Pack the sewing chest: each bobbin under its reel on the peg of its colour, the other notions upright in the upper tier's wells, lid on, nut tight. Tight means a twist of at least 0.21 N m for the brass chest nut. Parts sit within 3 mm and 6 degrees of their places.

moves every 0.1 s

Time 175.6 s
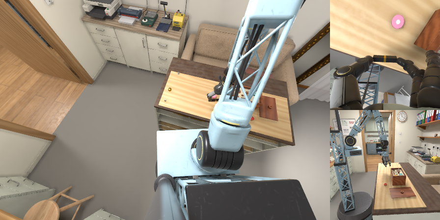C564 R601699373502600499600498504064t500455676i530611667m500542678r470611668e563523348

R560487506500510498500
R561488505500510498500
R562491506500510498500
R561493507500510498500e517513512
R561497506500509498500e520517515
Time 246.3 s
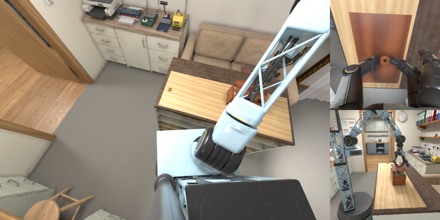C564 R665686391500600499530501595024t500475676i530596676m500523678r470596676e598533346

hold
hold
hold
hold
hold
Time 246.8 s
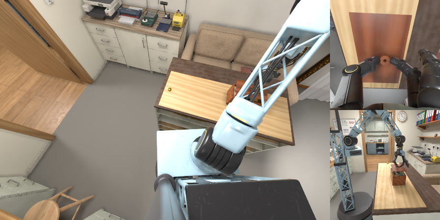C564 R665686391500600500530500595024t500475676i530596676m500523678r470596676e598533346

hold
R500502500
R500505500500500501500
R500507500
R500506500
R500504500
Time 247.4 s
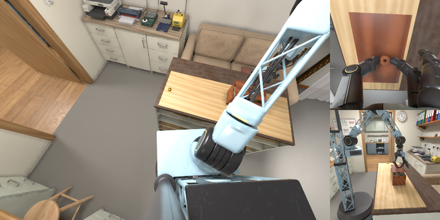C564 R665688391499600500530501595024t500475676i530596676m500523678r470596676e599534347

R500503500
R500502500
R500502499
hold
hold
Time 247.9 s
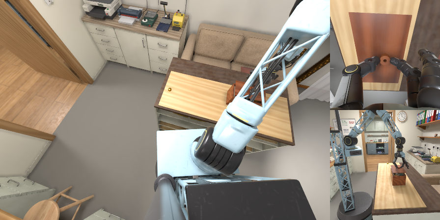C564 R665690391499600500530500595024t500475676i530596676m500523678r470596676e600535348

R500499500
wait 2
R500501500
R500502500
R500503500
R500503500
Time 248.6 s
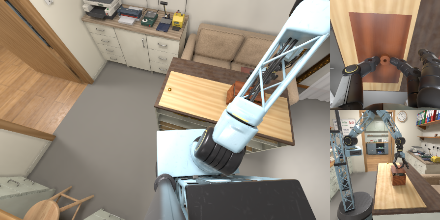C564 R665691391499600500530500595024t500475676i530596676m500523678r470596676e600535348

R500503500
R500503500
R500503500
R499503499
hold
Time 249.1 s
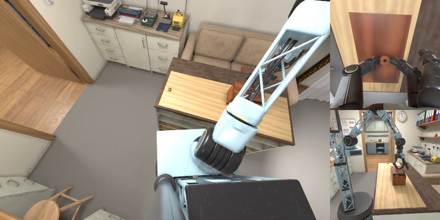C564 R665693391499600500530501595024t500475676i530596676m500523678r470596676e601536349

hold
hold
R500503500
R500507500
R500509500
R500508501
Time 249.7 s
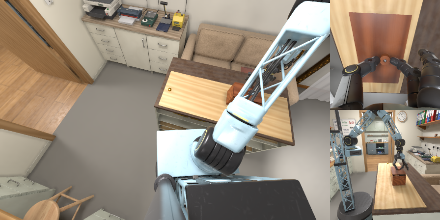C564 R665695391499600500530501595024t500475676i530596676m500523678r470596676e602538349

R500506500
R500505500
R500505500
R499505500
R499503500
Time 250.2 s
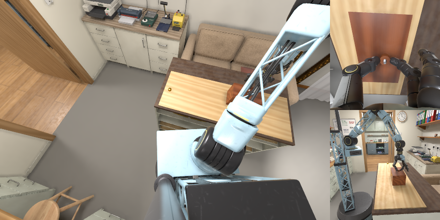C564 R665698391499600500530500595024t500475676i530596676m500523678r470596676e603539350

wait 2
R499502500t500506498i500499500m500491497
Rt500501500i500499500m500499500
Rt500499500i500501500m500501500
Rt500499500i500501500
Rt500499500m500501500
Rt500498500m500501500
Rt500495500m500505500
Rt500494500m500505500
Rt500494500m500506500
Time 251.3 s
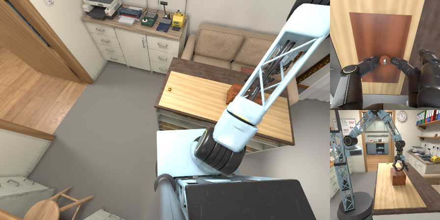C564 R665698391499600500530501595033t500471675i530596676m500527678r470596676e603540351

Rt500497500i500510494m500502500r500511494
Rt500499501i500513493r500513493
Rt500501500
Ri500510494r500510494
Rt500503499i500516488m500496499r500517488
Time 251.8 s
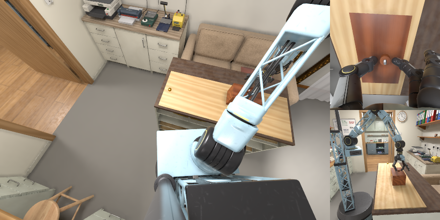C564 R665699391499600500530500595038t500469676i530609669m500529678r470609669e603540351

Rt500507498i500509494m500489497r500509494
R500498500t500508498i500501499m500487497r500500499
R500490500t500504499i500498502m500494498r500497502
R496481500t500496501i500503498m500504501r500504497
R479480503t500493502i500508493m500509502r500509493
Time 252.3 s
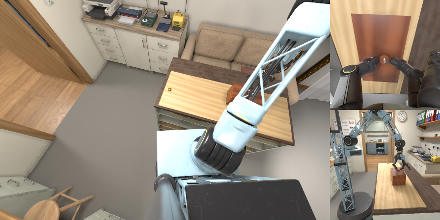C564 R664695391499600500530500595026t500473674i530618663m500522676r470617663e601537349

R459488506t500492501m500510502r500507494
R444499509i500505496
R439505510t500497500i500503497r500504496
R437509510i500505496
R437510510r500505496
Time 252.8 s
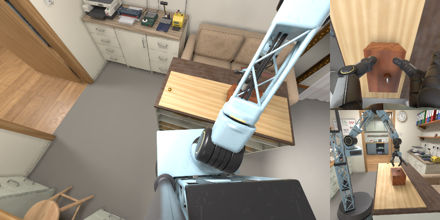C564 R639694396500600500530500595043t500466676i530623658m500532678r470621660e587531350

R437511510
R437511510e464499511
R438511511r500501499e463500512
R437512511e464501511
R437512510500499500500e466502510
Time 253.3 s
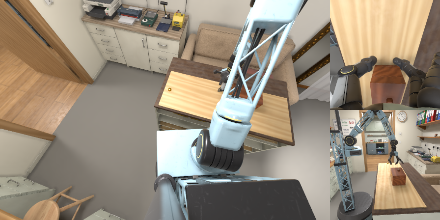C564 R607700401500600500530500595043t500466676i530625657m500532678r470625657e569530355

R438512510
R438511510
R438512510
R438512510
R438512510
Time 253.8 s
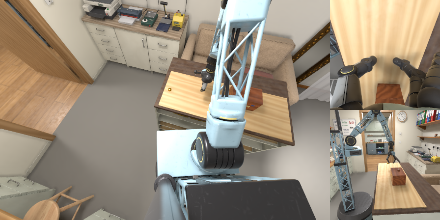C564 R576706407500600500530500595043t500466676i530625657m500532678r470625657e551533360

R438512511
R438513510
R438513511
R437513510
R437514510500499500500
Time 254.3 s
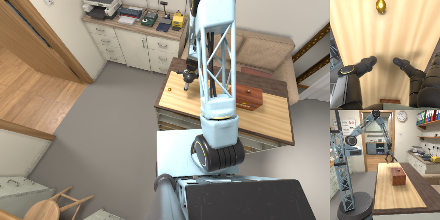C564 R544712412500600500530500595043t500466676i530625657m500532678r470625657e530538363

R438514510
R440515510e456518500
R445514510e459518499
R458512507
R474509504
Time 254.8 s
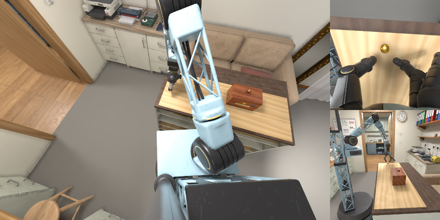C564 R516719417500600499529501596043t500466676i530625657m500532678r470625657e509547363

R489504502
hold
R500500500
hold
hold
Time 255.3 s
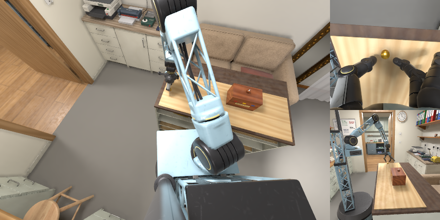C564 R513721417500600500529500596043t500466676i530625657m500532678r470625657e507548363

hold
hold
R500507500t500503500m500497500
R499515500t500504500m500496500
R499520500t500504500m500496500
R499518501t500504500m500496500
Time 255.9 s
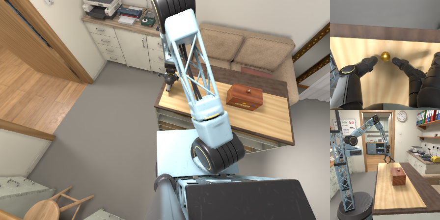C564 R513725417500600499529501596037t500469676i530625657m500529678r470625657e507552366

R500513500t500504500m500496500
R500508499t500504500m500496500
Rt500504500m500496500
Rt500504500m500496500
Rt500504500m500496500
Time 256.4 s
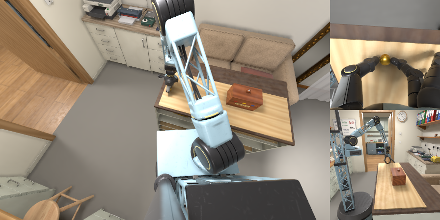C564 R513729417500600500529500596027t500474676i530625657m500524678r470625657e508554368

Rt500504500m500501500
Rt500501499i500499501m500497499r500499500
Rt500504499i500495504m500493498r500496503
Ri500493506m500490497r500493506
Rt500505499i500493506r500492506
Ri500492506m500492498r500492506
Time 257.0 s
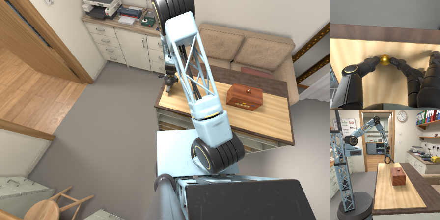C564 R513729417500600499529501596025t500474675i530618662m500522677r470617663e508554368

Ri500492506r500492506
Ri500492506r500492505
R503497500501499500500i500492505r500492505
R506489500501497500500i500492505r500492505
R520482497500490500500i500493504r500492505
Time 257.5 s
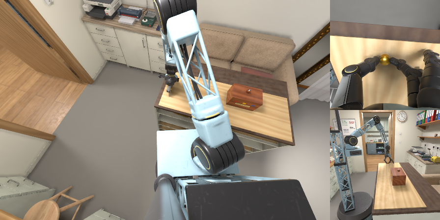C564 R514727417500600500526500597024t500474676i530606671m500522678r470606671e509553367

R539478494500479500500i500492504r500492505
R555480490500470500500r500491504
R561481490500467500500i500494503
R561482489500467500500i500494502r500495502
R561482489499467500500
